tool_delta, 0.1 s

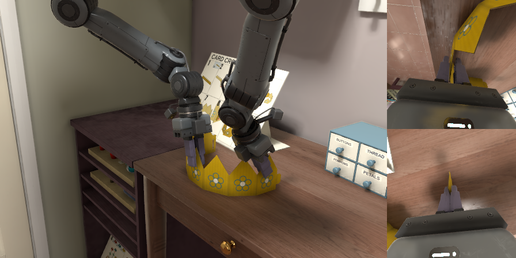R 193 453 927, 43 87 26, 53 0 -85, 4. L 14 453 977, 14 97 -22, 85 0 53, 16. Base. Camera 521, 1 35 94, 100 -1 0

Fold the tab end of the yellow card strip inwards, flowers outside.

R500500500500500500496 L501500499500500500527 B500500500
